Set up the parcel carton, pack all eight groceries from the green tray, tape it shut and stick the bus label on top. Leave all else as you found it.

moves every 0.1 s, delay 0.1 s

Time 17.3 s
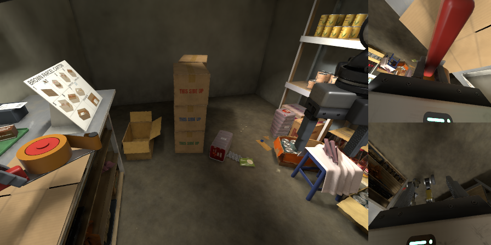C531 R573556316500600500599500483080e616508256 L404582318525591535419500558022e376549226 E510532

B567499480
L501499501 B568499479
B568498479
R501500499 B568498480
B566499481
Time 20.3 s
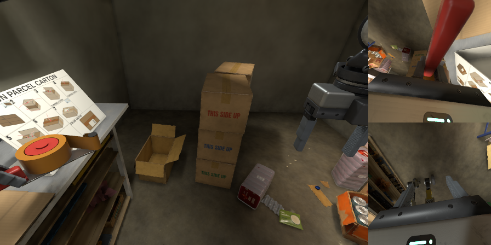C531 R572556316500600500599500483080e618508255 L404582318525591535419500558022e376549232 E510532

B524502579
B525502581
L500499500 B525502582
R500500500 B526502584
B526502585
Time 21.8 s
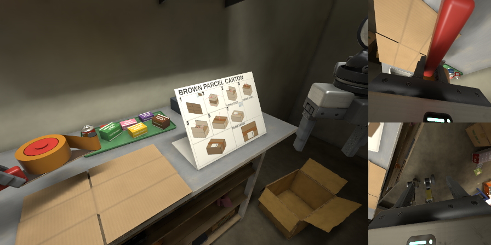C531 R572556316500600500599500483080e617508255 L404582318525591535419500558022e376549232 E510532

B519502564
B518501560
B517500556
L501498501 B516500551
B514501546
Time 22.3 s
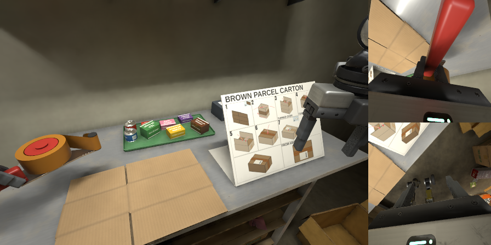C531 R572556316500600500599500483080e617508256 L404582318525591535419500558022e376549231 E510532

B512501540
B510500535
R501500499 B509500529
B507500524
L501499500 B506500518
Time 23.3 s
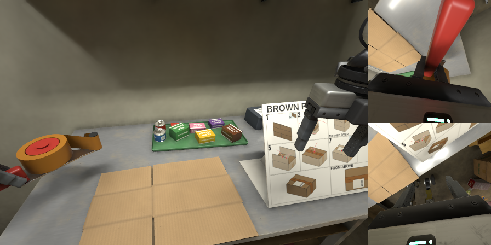C531 R573556316500600500599500483080e617508259 L404582318525591534419500558022e376548230 E510532

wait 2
E503504
E514523
E531549
E543569
E542567
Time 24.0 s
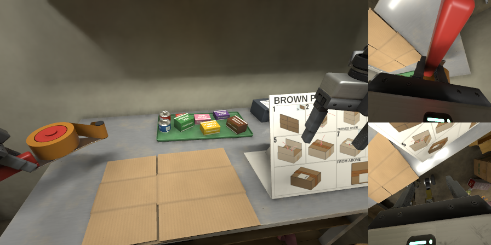C536 R577554313500600500598500478080e618506254 L409580324526591533422500562022e376547238 E513536

E528545
hold
hold
hold
hold
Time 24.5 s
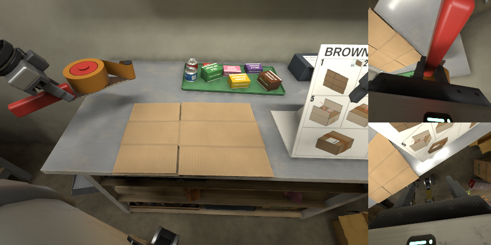C550 R588550304500600500593500464080e621502239 L424575339531591529432500573022e379542259 E522550

hold
hold
L502505510501501500500
L506513524
L513524540500502501500
L521533551
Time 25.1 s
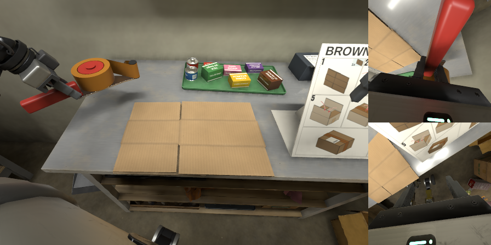C550 R589550304500600500593500464080e621502239 L426580347531591528433500574022e379540264 E522550

L527538555
L528538553502498499500
L521536541502497498500
L512532528
L505524514502499499500
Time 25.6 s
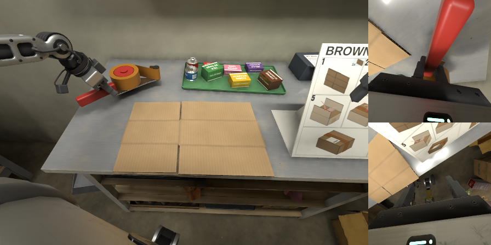C550 R588550303500600500593500464080e621502239 L438601372530591528432500573022e389528294 E522550

L502515504
L500508500
L500505500500500500532
hold
hold
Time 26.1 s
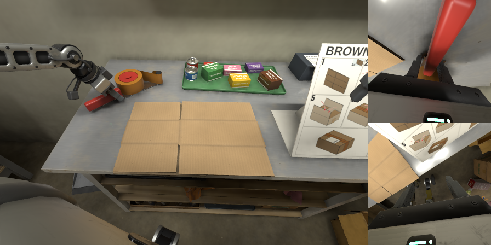C550 R589550304500600500593500464080e621502239 L439608375530591529431500573053e393528300 E522550

hold
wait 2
L500499500
L498494498
L495487496
L492477492
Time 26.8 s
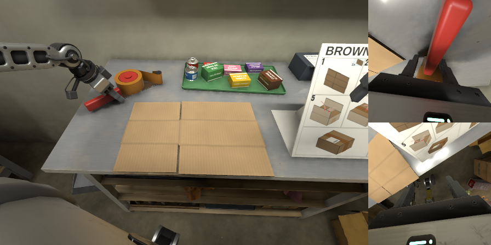C550 R588550304500600500593500464080e621502239 L438606374530591529431500573054e392528299 E522550

L490470491
L491474492
L494483494
L497492497
hold
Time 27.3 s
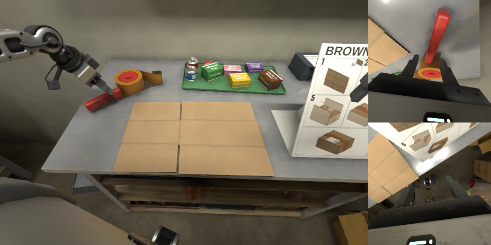C550 R588550304500600500593500464080e621502239 L434594370530591529431500573054e387529291 E522550

hold
hold
E499500
E496500
E494500
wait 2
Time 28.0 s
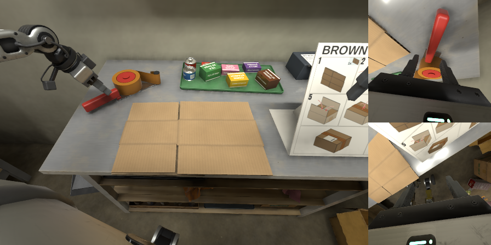C550 R587550305500600500594500465080e620502241 L432594369530591529430500572054e386529289 E521550

hold
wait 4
R491506503500499500500
R479513507500497500500
R463521513500494500500 L500500500
R451527518500493500500
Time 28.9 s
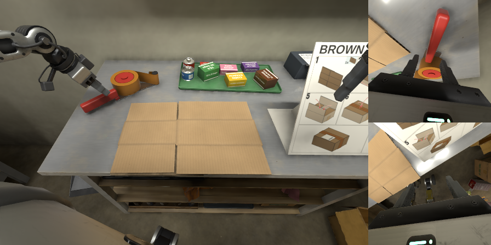C550 R583552307500600500595500468080e619502245 L431594369530591529430500571054e385529288 E520550

R446530520500492500500
R445531520500492500500e470504542
R444531520500492500500
R444531520501492500500
R444532520501492501500
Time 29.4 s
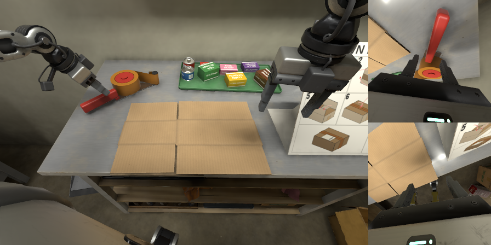C550 R554568317501600499598499482080e604505267 L431594369530591529430500571054e385529288 E520550

R445534520500492501500
R447536519500492501500
R451535518501493500500
R463528514501495500500
R476519510501496500500
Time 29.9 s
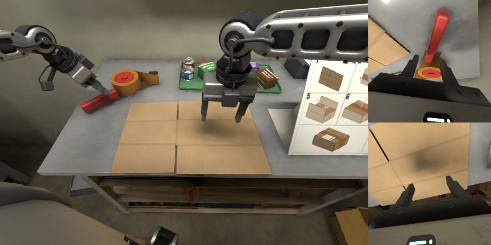C550 R524587327500600499600500496080e581516285 L431594369530591529430500571054e385529288 E520550

R489509506
R497503502
R500500500
hold
R500501500
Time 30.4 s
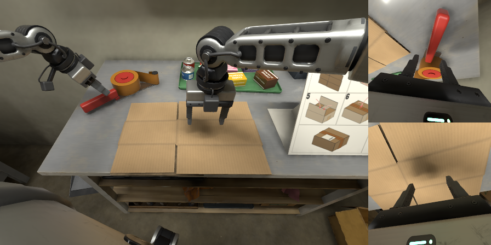C550 R518592329500600500600500500080e574520287 L431594369530591529430500571054e385529288 E520550

R500507501
R500515500
R500523500
R500529500
R500525500
